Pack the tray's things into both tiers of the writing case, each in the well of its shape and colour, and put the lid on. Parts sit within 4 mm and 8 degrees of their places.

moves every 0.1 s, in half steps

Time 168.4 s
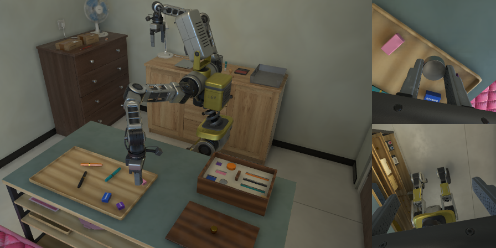C531 R465634707500600500545500589110e532600724 L462712479499600500494500400032e449647549

L600470509
L604478509
L606486509
L606490509
L606496509
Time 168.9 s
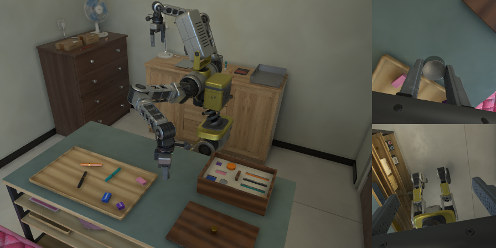C531 R465634707500600500545500589110e532600724 L490707482500600500494500400032e454646545

L606498511
L606500509
L606502509
L606504509
L606504509
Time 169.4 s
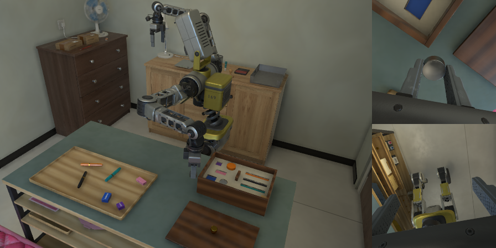C531 R465634707500600500545500589110e532600724 L519707484500600501494501400032e464654534

L606506509
L604510509
L602516509
L596520508498502500500
L571526507
